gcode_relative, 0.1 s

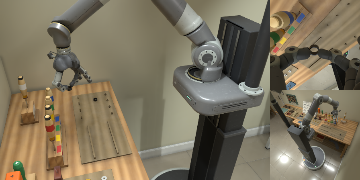R 608 -231 1096, 0 0 -100, -78 -62 0, 15, tips 0 -22 158, 30 101 173, 0 17 160, -30 104 172. Base. Camera 631 819 1721, -26 -80 -54, -95 31 1

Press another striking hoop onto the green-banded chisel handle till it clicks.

G91 G1 X14.7 Y12.7 Z12.6 A0.0 B0.0 C0.0 S0.3
